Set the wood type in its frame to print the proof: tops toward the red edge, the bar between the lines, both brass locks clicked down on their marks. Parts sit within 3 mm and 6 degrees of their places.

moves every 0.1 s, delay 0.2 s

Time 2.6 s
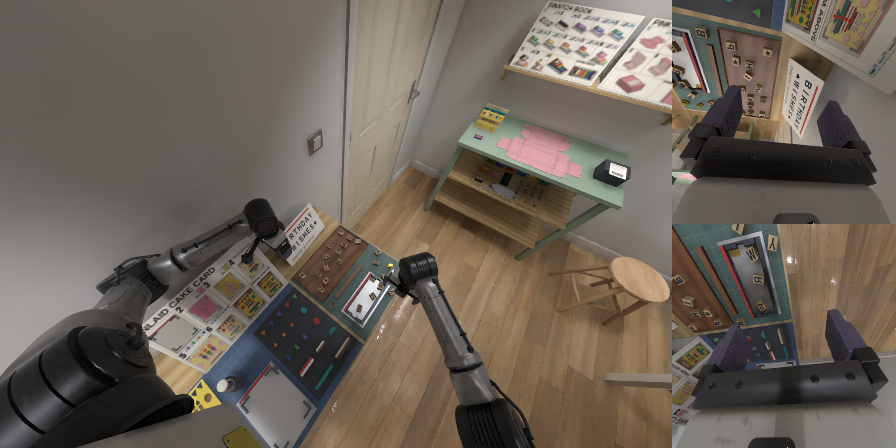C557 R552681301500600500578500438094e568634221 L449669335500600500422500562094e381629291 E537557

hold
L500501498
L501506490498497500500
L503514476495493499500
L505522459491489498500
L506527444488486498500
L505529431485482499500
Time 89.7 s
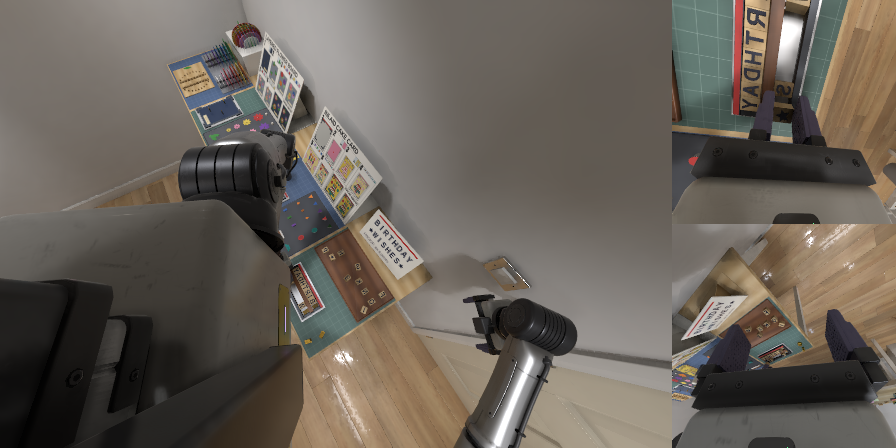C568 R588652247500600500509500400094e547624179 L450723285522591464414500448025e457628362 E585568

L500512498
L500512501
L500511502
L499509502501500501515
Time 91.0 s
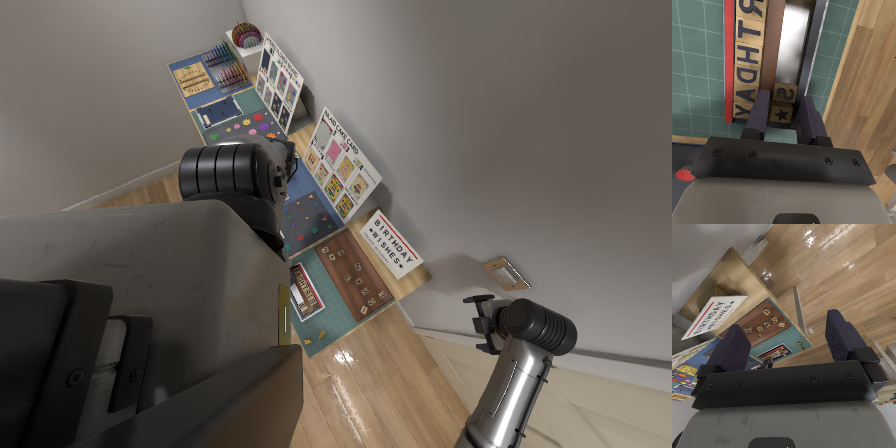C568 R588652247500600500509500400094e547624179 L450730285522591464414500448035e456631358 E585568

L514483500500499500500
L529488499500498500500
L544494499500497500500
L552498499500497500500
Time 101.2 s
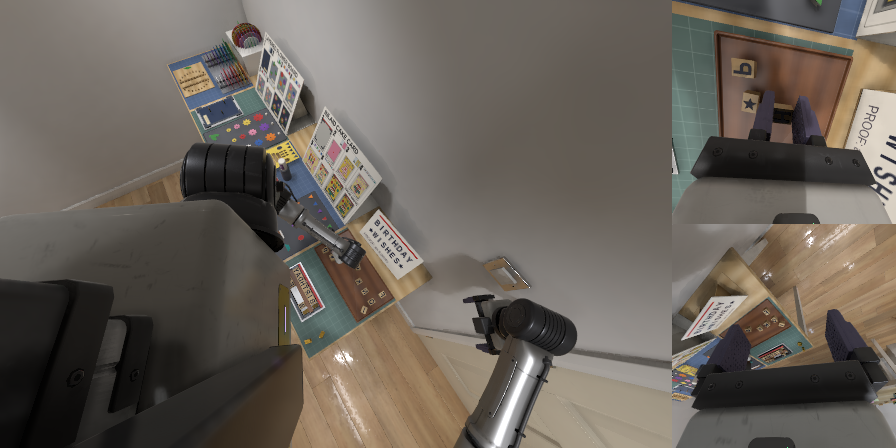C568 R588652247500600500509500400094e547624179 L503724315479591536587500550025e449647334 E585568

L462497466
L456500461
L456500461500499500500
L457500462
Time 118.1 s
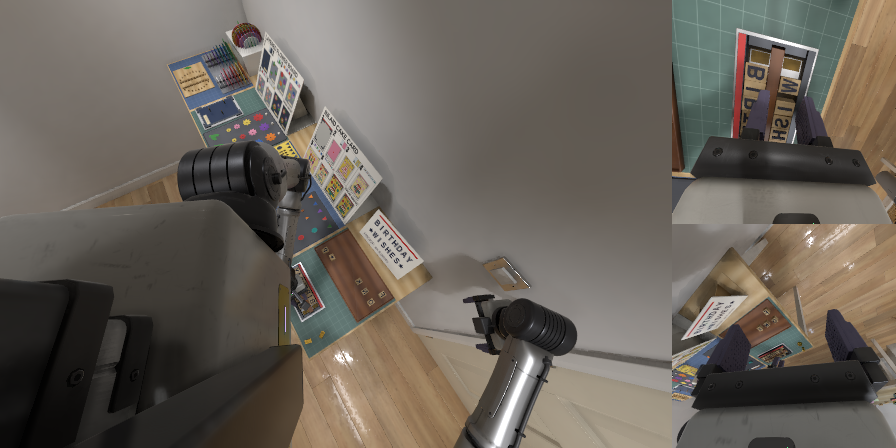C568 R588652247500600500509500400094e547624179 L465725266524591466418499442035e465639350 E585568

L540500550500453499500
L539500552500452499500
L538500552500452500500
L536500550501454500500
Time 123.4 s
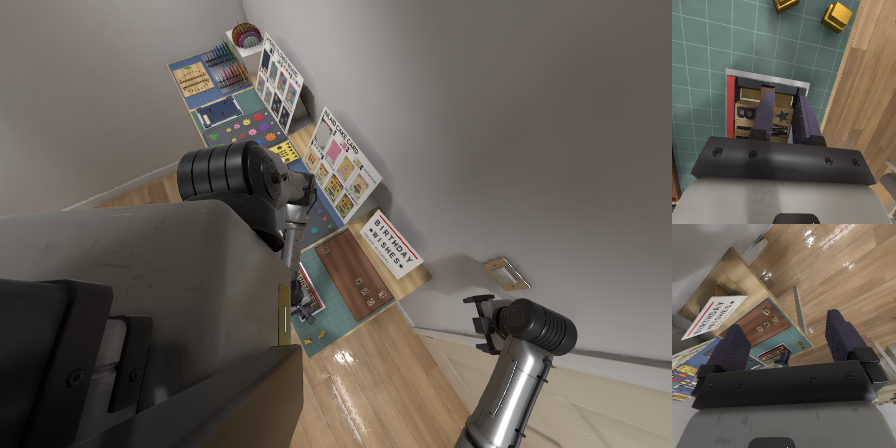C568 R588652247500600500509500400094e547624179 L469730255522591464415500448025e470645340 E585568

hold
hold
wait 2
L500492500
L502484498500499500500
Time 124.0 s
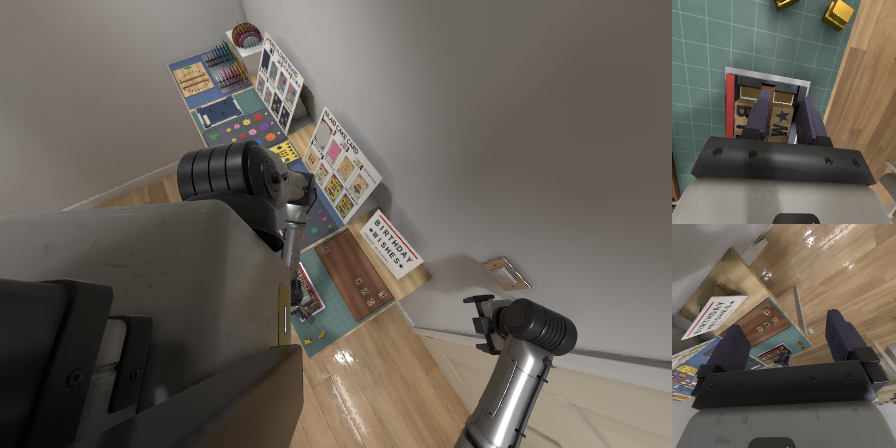C568 R588652247500600500509500400094e547624179 L469730255522591464415500448035e470645340 E585568

L511483488500492500500
L522487475500483500500
L533493461500474500500
L539498456500469500500
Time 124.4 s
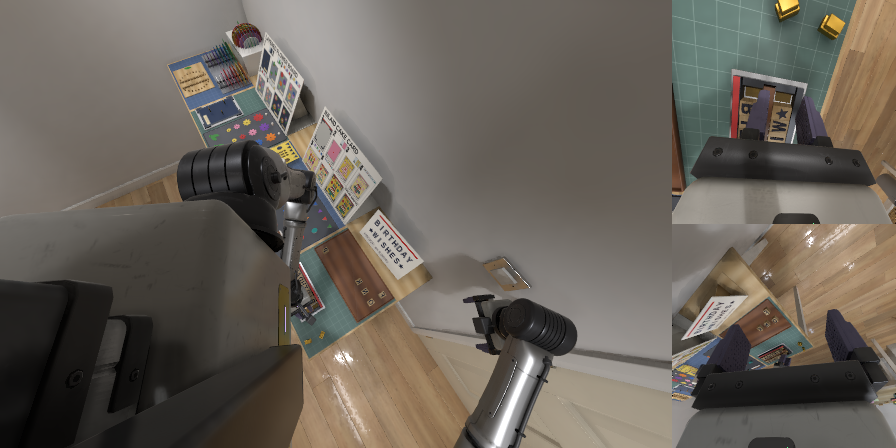C568 R588652247500600500509500400094e547624179 L471725254524591465417500444035e470645341 E585568

L534502462500472500500
L524504472500479500500
L514506484501487499500
L507505492500494499500
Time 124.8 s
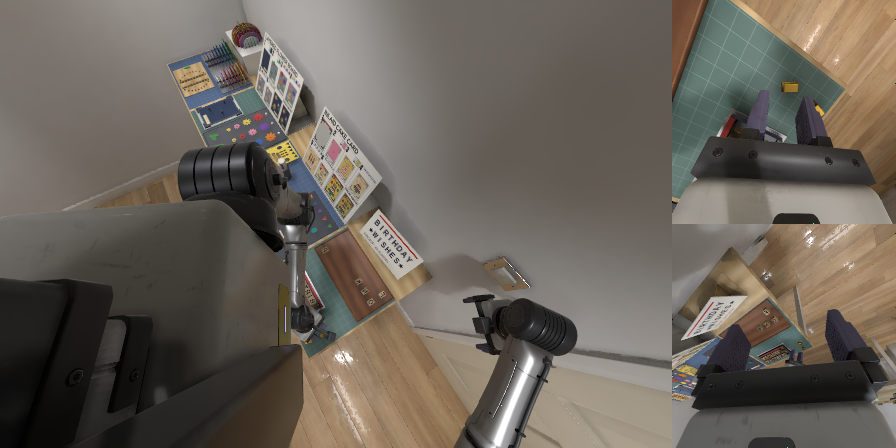C568 R588652247500600500509500400094e547624179 L485724237535591477445499416035e468653324 E585568

L503503497500498500500
hold
hold
hold
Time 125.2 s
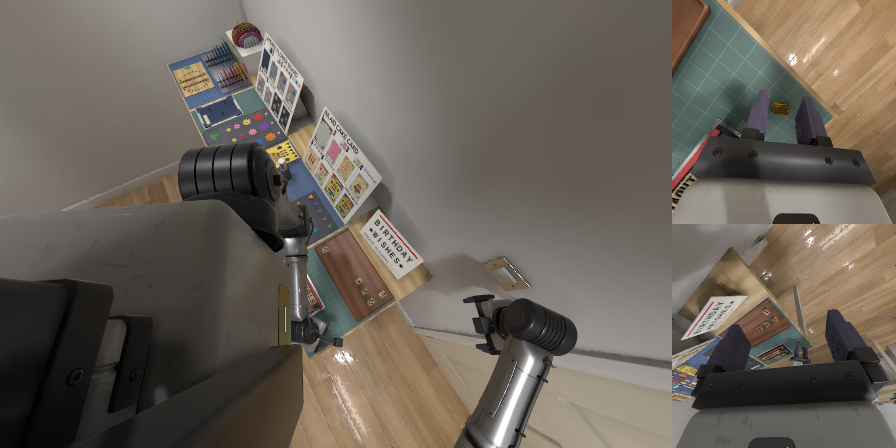C568 R588652247500600500509500400094e547624179 L489726232538591482456500410035e467655317 E585568

L500500501
hold
hold
L500500501
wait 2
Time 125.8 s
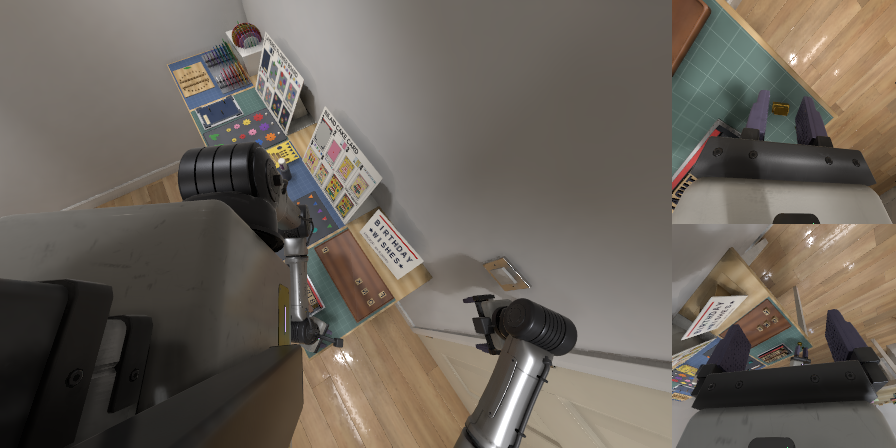C568 R588652247500600500509500400094e547624179 L489726232538591482456500410035e467655317 E585568

hold
L499509501500499500500
L498516502500498500479
L498514501
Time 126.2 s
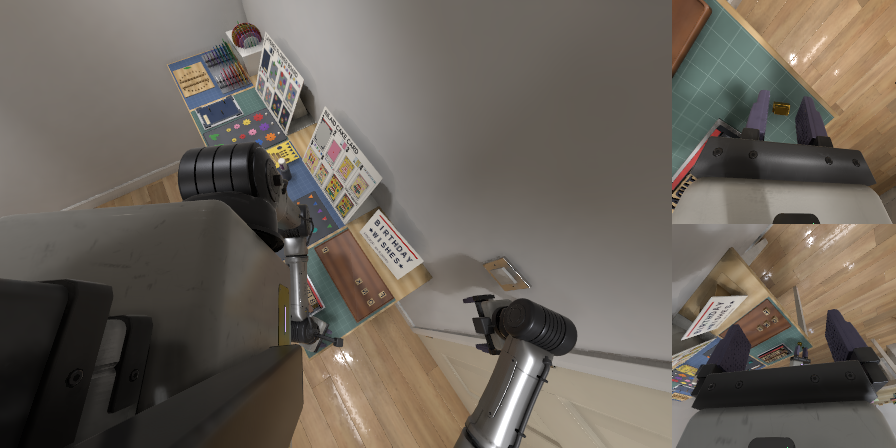C568 R588652247500600500509500400094e547624179 L489726232538591482456500410035e467655317 E585568

L500507501
hold
hold
L499500500
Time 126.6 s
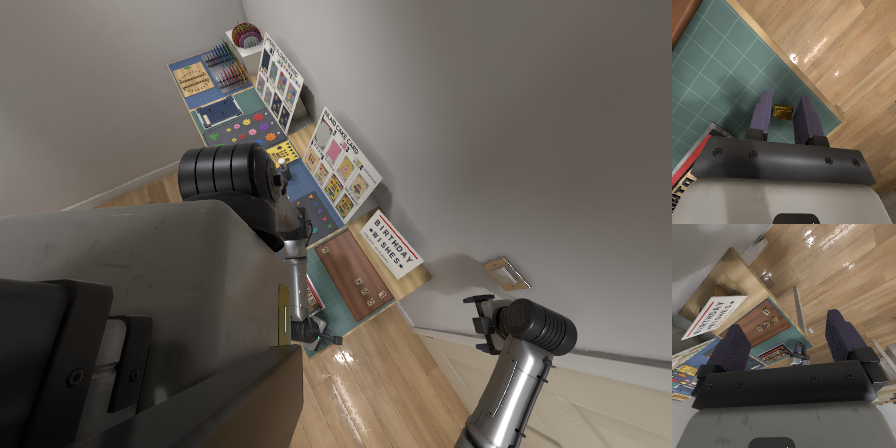C568 R588652247500600500509500400094e547624179 L489731233538591482458500409025e466655316 E585568

hold
hold
L500500500500500500493
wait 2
L500488500
L500477502500501500504
L498475509500507500500
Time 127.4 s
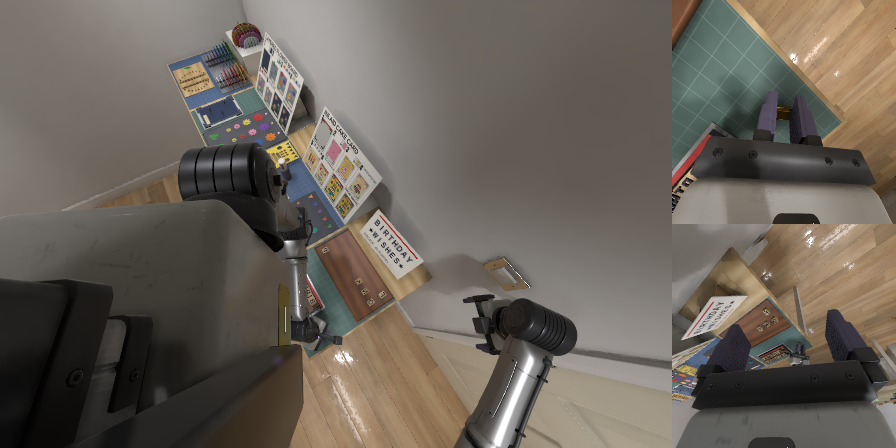C568 R588652247500600500509500400094e547624179 L489731233538591482458500409019e466655316 E585568

L495480517500514500500
L491489532500525500500
L487497542500533500500
L488502541500531500500
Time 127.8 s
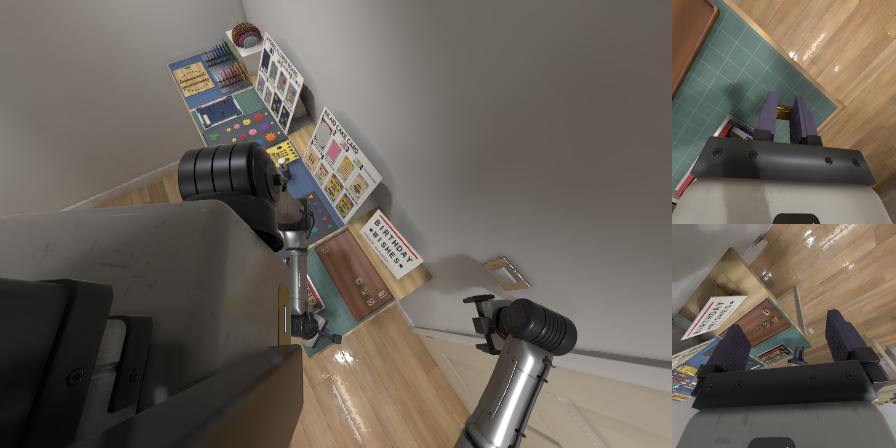C568 R588652247500600500509500400094e547624179 L488721237536591478449500414019e468653324 E585568

L490504530500524500500
L493505517500514500500
L497505509500507500500
hold
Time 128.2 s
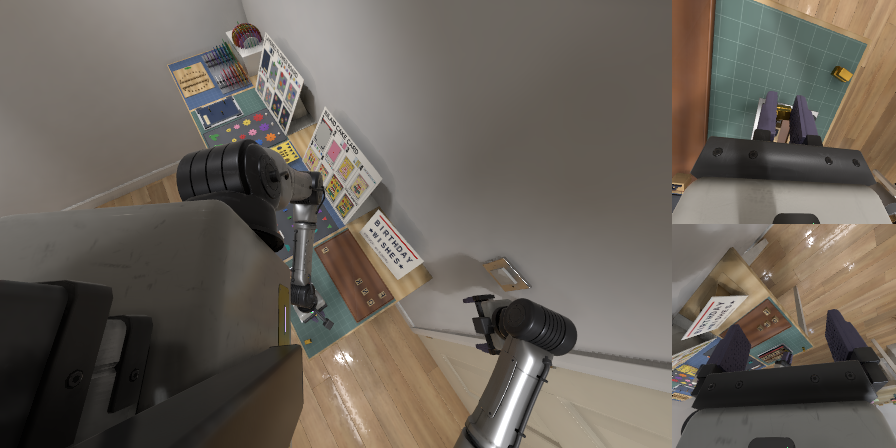C568 R588652247500600500509500400094e547624179 L483721252524591466418500443019e477644341 E585568

hold
hold
hold
L500500500
L499503502
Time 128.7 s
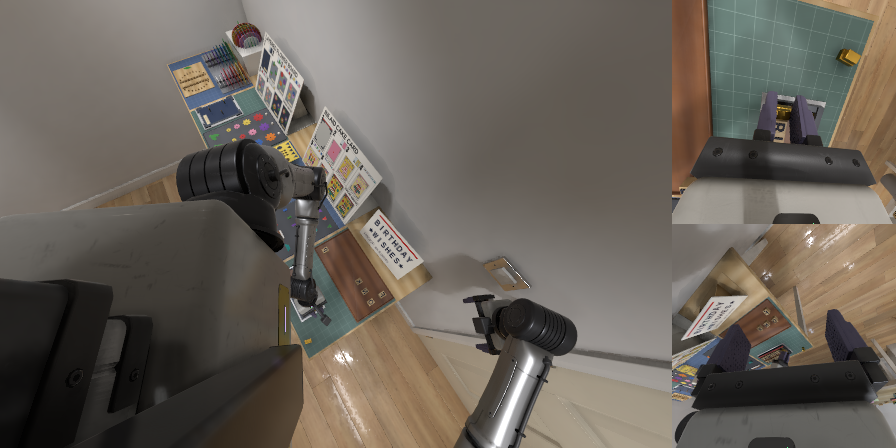C568 R588652247500600500509500400094e547624179 L482723254522591464415500448019e478642343 E585568

L496507506
L496509507
L497509505
L499509502
L499509501
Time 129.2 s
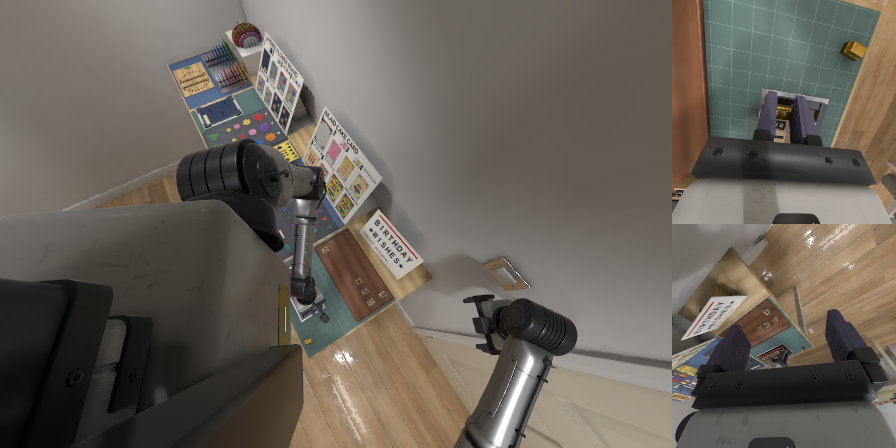C568 R588652247500600500509500400094e547624179 L481725256522591464415500448019e477642343 E585568

L499508501
hold
hold
hold
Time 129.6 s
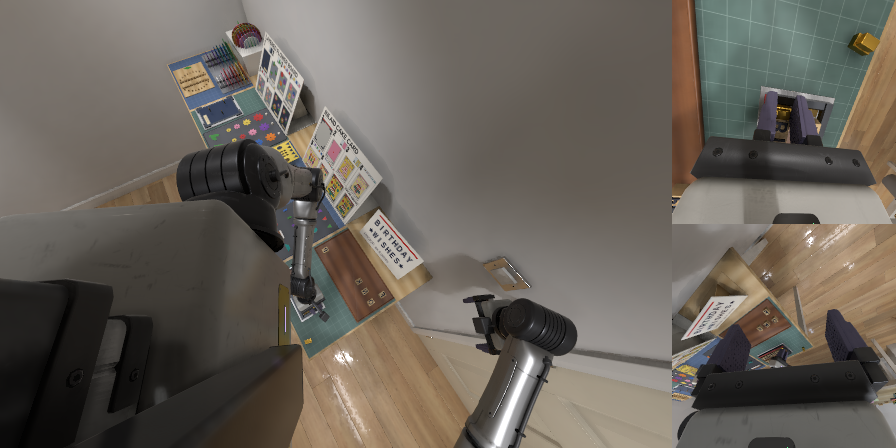C568 R588652247500600500509500400094e547624179 L480729257522591464415500448019e476643342 E585568

L500503500
L500505500
L500504500
hold
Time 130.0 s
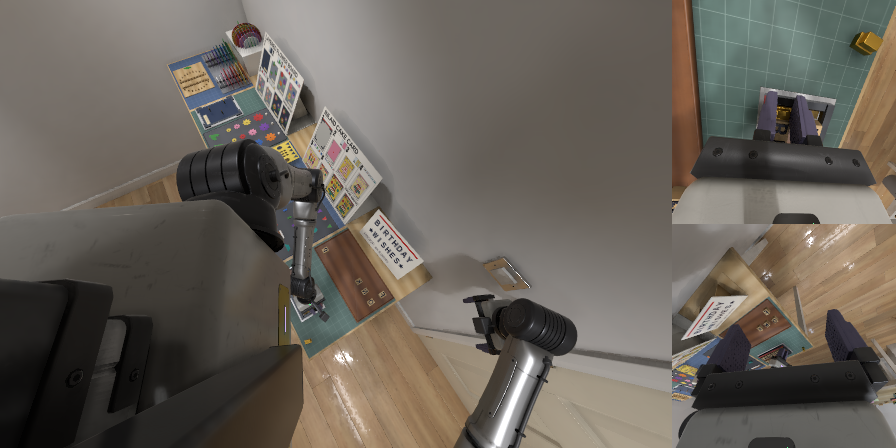C568 R588652247500600500509500400094e547624179 L480730257522591464415500448019e476643342 E585568

hold
L501501500
L501500500
L501499500
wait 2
L501500500
L501500500500500500514
L501501500500500500511
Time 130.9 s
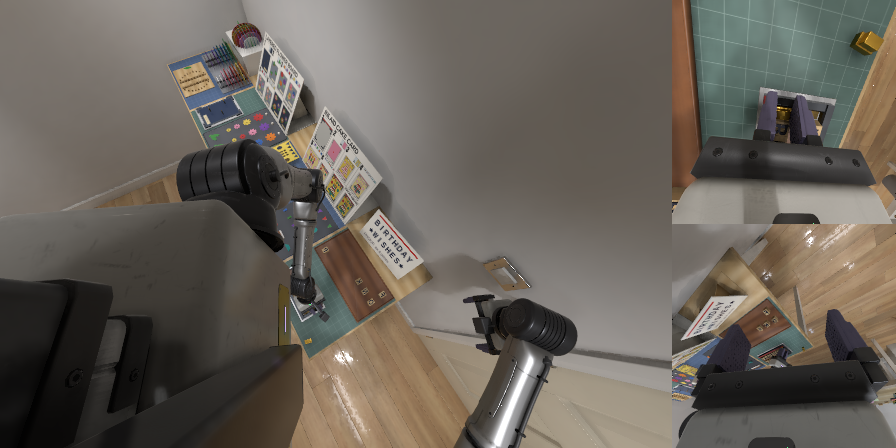C568 R588652247500600500509500400094e547624179 L480730257522591464415500448019e476643342 E585568

hold
hold
L500500500
hold
hold
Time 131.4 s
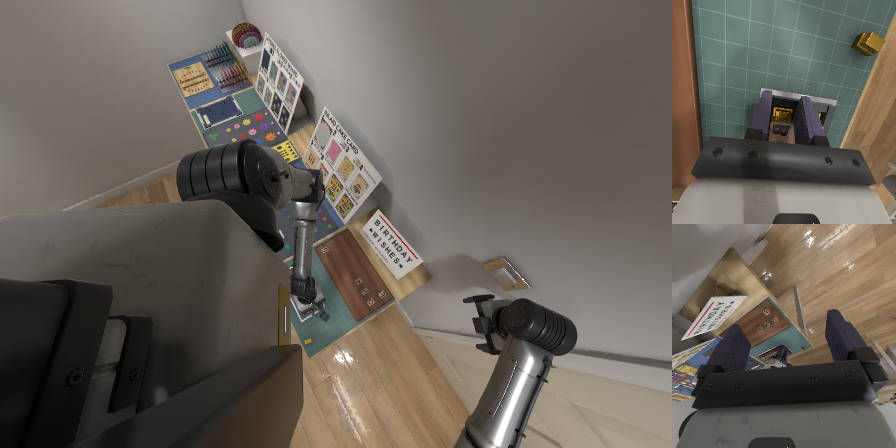C568 R588652247500600500509500400094e547624179 L481730257522591464415500448030e476643342 E585568

hold
L500491500
L499483497500501500504
L497483484500504500500
L494488466500507500500
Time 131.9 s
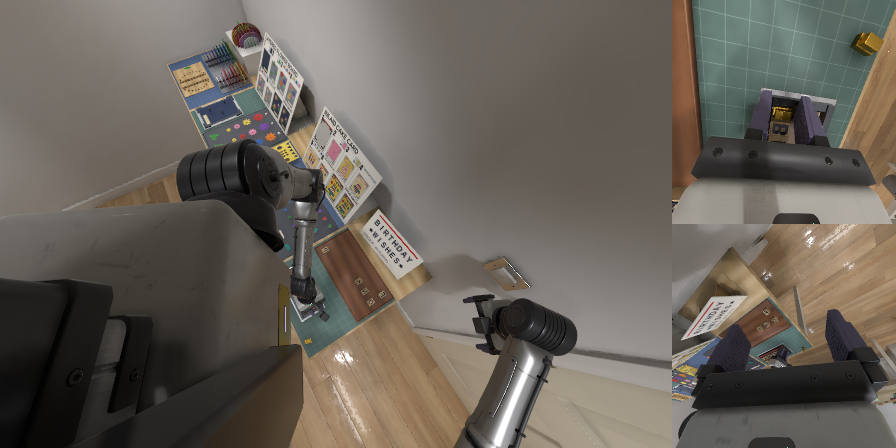C568 R588652247500600500509500400094e547624179 L480729257522591464415500448030e476643342 E585568

L490493446500511500500
L488498438500513500500
L489502445500511500500
L492504460500508500500
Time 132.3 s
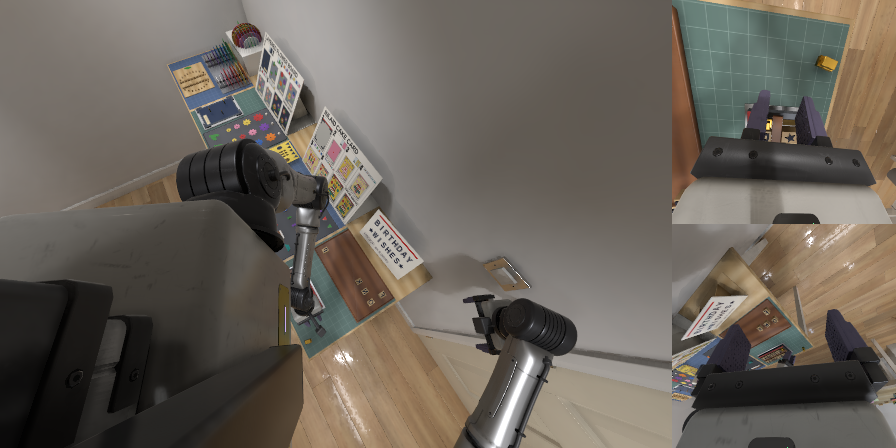C568 R588652247500600500509500400094e547624179 L478723244519591462410500457034e480647335 E585568

L495505477500505501500
L498505488500503501500
L500504496
hold
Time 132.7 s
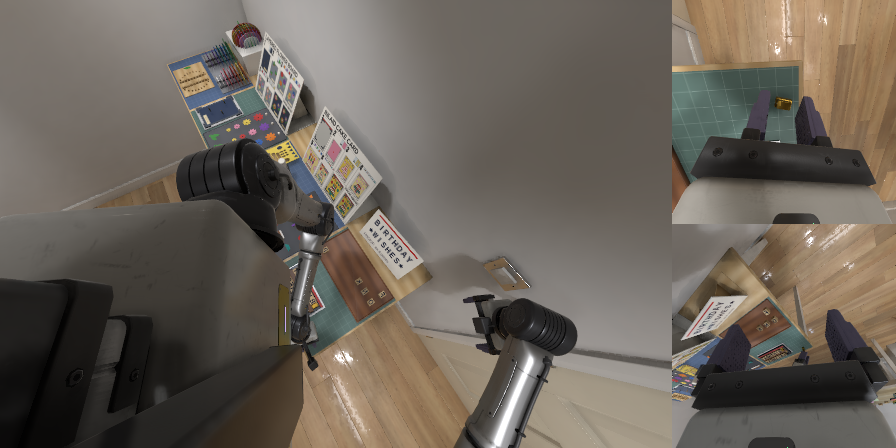C568 R588652247500600500509500400094e547624179 L474725226513591460405500469034e484652319 E585568

hold
hold
L500508500500502500500
L500516501500504500480
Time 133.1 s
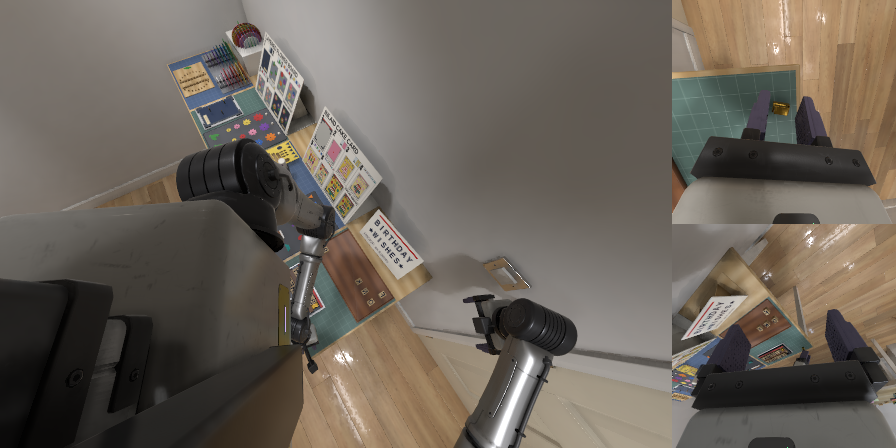C568 R588652247500600500509500400094e547624179 L474726225513591460405500470034e484653317 E585568

L500514500
L500507500
hold
hold
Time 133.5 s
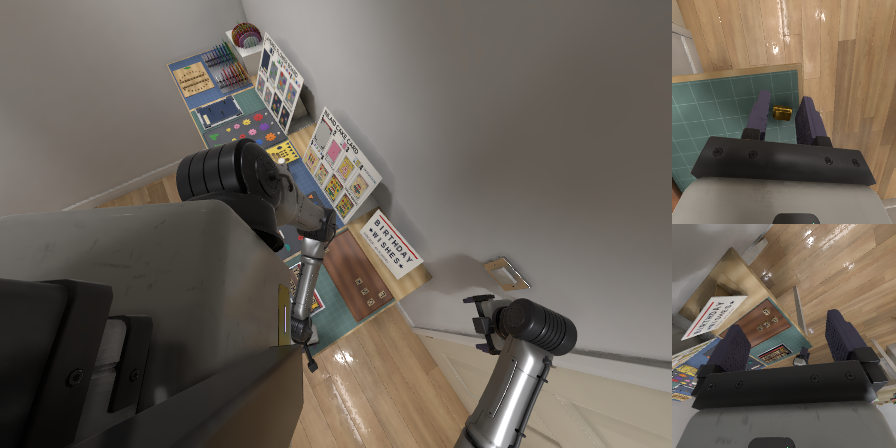C568 R588652247500600500509500400094e547624179 L474730225511591459404500473031e485653315 E585568

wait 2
L500500500500500500493
hold
L500500500500500500504
hold
L500498500
L500488500
L500477502
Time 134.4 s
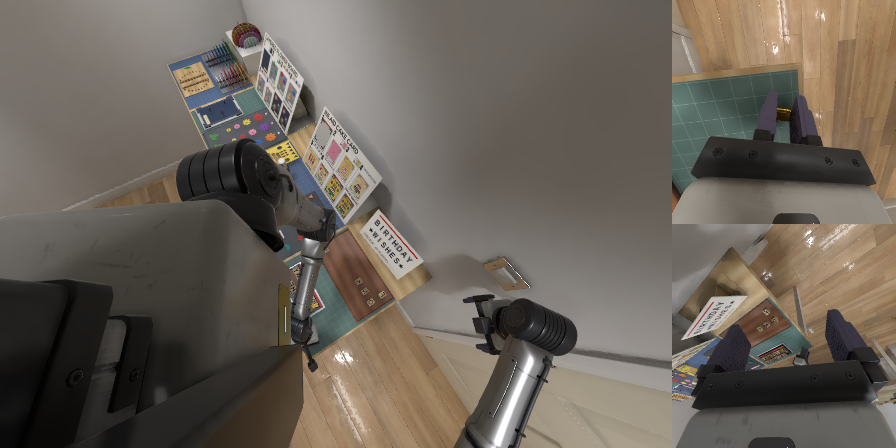C568 R588652247500600500509500400094e547624179 L474731225511591460404500473019e485653315 E585568

L499475510500497500500
L498480520500494500500
L497490536500489500500
L497497547500485500500
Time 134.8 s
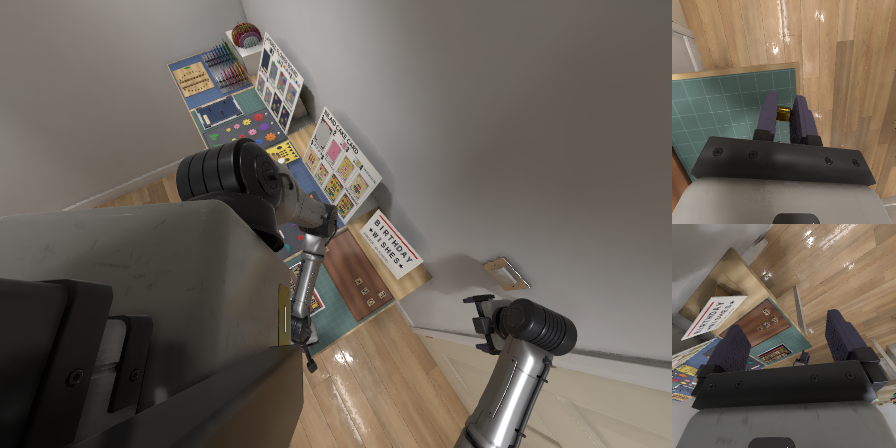C568 R588652247500600500509500400094e547624179 L474723226512591460404500472019e486652319 E585568

L496502545500485500500
L498504533500489499500
L499505518500494499500
L500505510500497500500
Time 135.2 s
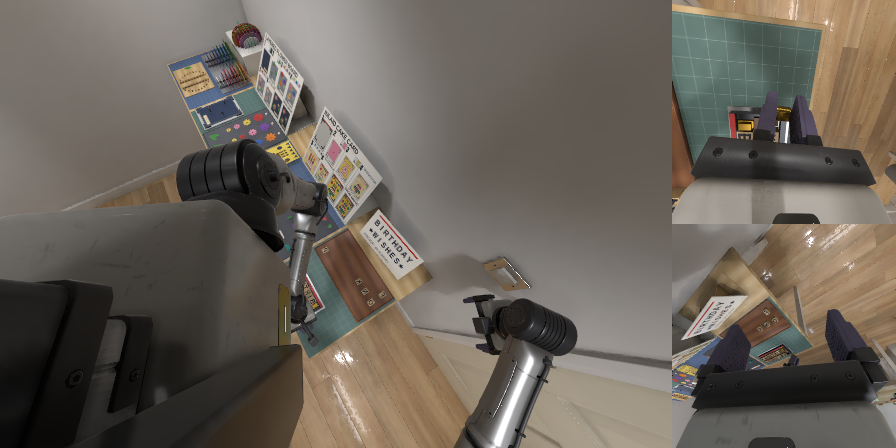C568 R588652247500600500509500400094e547624179 L473721243519591463411499454019e478647335 E585568

L500504504
L500501501500499500500
L499500499
hold
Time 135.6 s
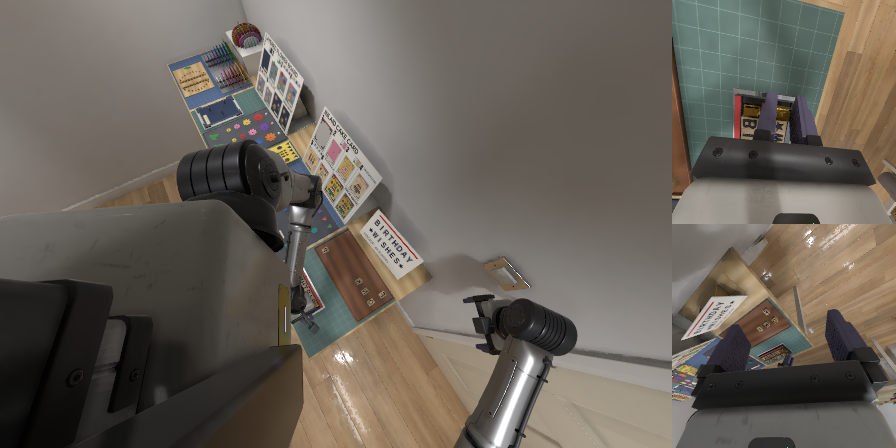C568 R588652247500600500509500400094e547624179 L473723249522591464414500449019e475646339 E585568

hold
hold
L498504504
L496508507
L496510506
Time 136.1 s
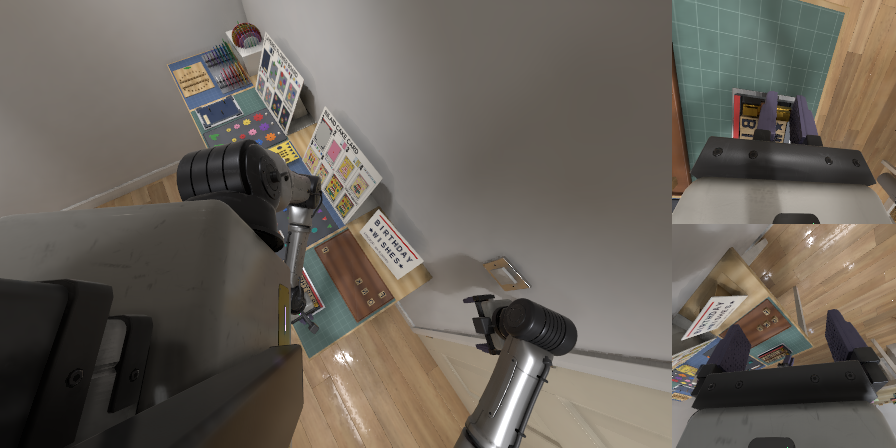C568 R588652247500600500509500400094e547624179 L472723249522591464414500448019e474646338 E585568

L498509503
L500509501
L500509501
L500506500
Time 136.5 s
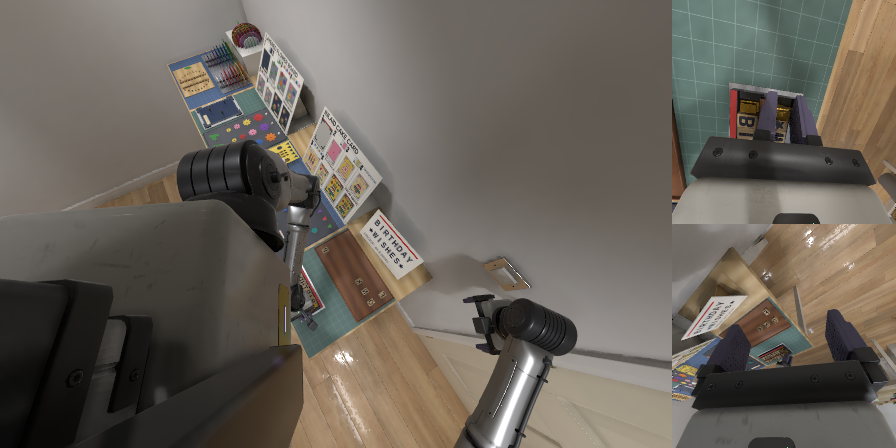C568 R588652247500600500509500400094e547624179 L471726251522591464414500448019e473646338 E585568

hold
hold
hold
L500503500
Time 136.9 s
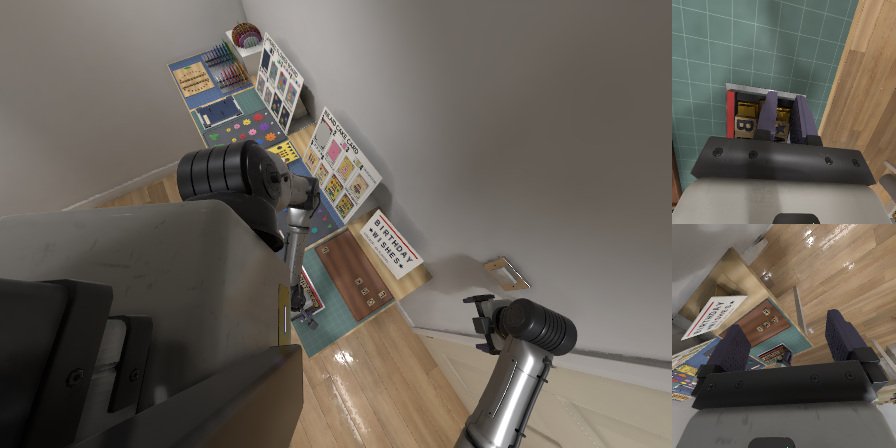C568 R588652247500600500509500400094e547624179 L471729251522591464414500448019e473646338 E585568

L500505500
L500504500
hold
hold
L500501500
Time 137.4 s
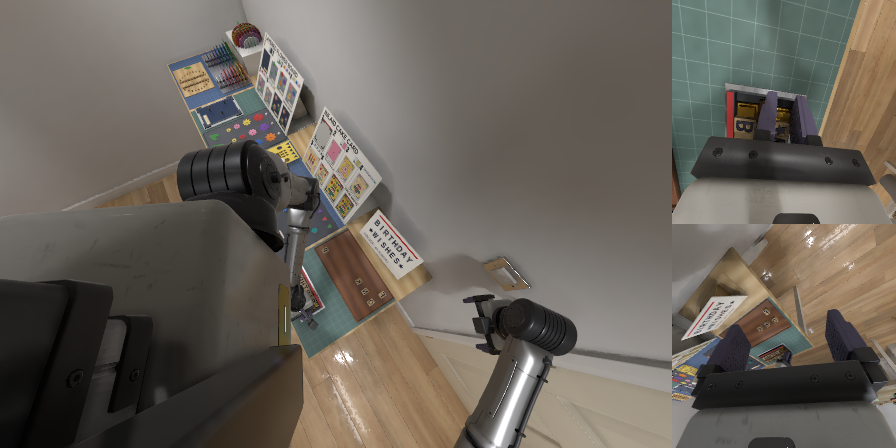C568 R588652247500600500509500400094e547624179 L471730251522591464414500448019e473646337 E585568

L500500500
L500499500
hold
hold
L500500500
L500500500500500500514
L500500500500500500511
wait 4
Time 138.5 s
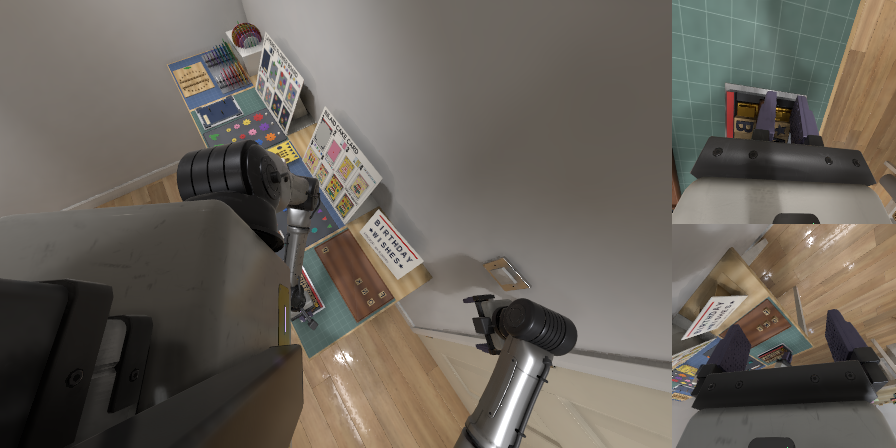C568 R588652247500600500509500400094e547624179 L471730251522591464414500448025e473646337 E585568

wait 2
L500492500
L500483501500500500540
L498478507500500500540
L495477515500500500540
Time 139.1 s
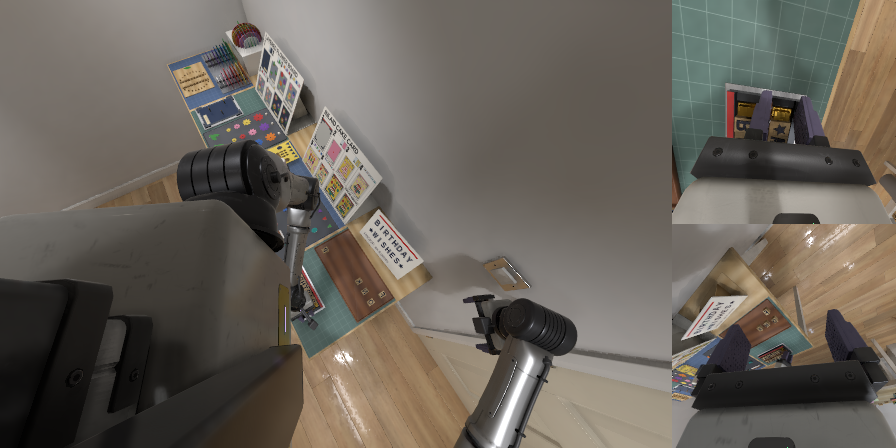C568 R588652247500600500509500400094e547624179 L471728251522591464414500448030e473646339 E585568

L491472522500500500540
L490468525500500500540
L491470523500500500540
L494476518500500500535
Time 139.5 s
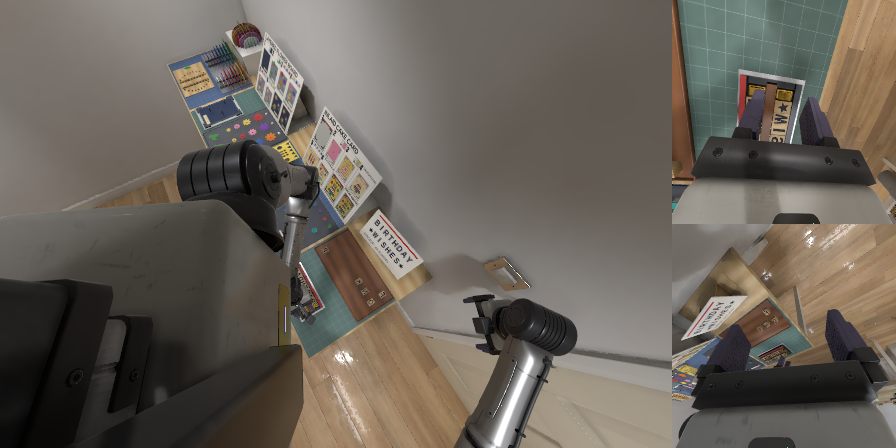C568 R588652247500600500509500400094e547624179 L469718257522591464414500448050e472641346 E585568

L496484512
L497491508
hold
L499499501
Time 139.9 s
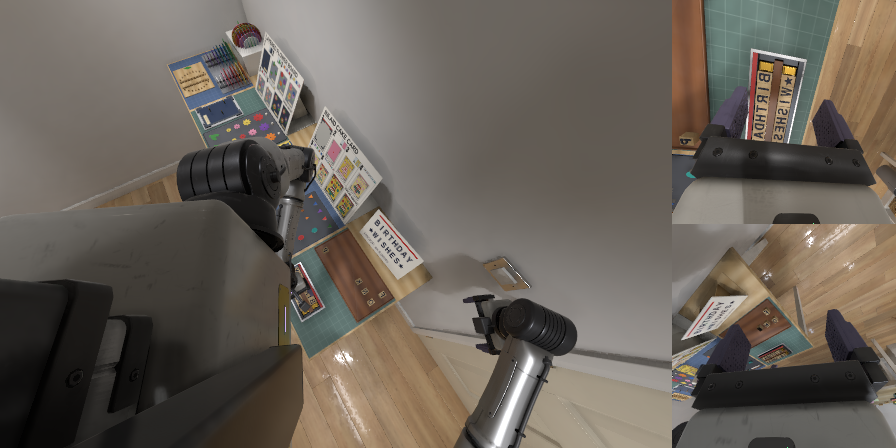C568 R588652247500600500509500400094e547624179 L466708265522591464414500448086e470634355 E585568

hold
hold
hold
hold
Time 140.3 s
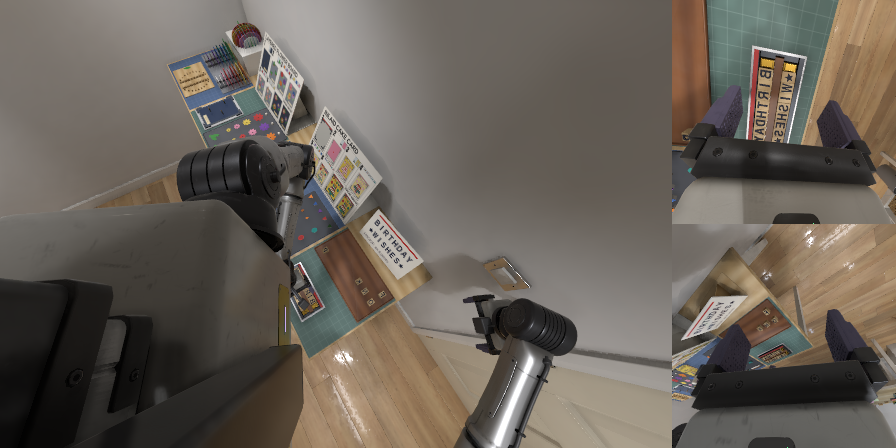C568 R588652247500600500509500400094e547624179 L466707266522591464414500448094e470633356 E585568

hold
hold
hold
hold
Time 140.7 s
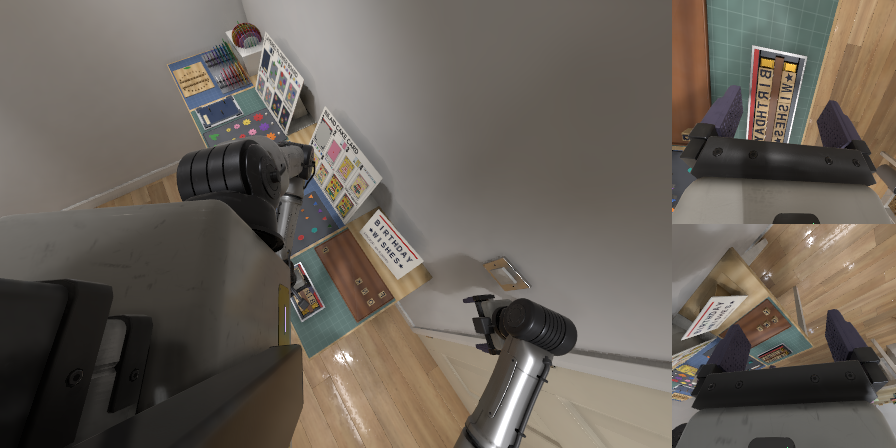C568 R588652247500600500509500400094e547624179 L466707266522591464414500448094e469633356 E585568

hold
hold
hold
hold
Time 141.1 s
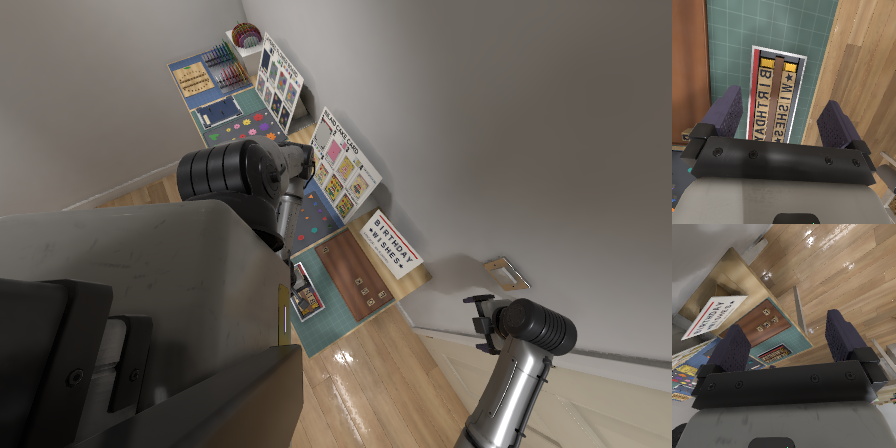C568 R588652247500600500509500400094e547624179 L466707266522591464414500448094e469633356 E585568

done
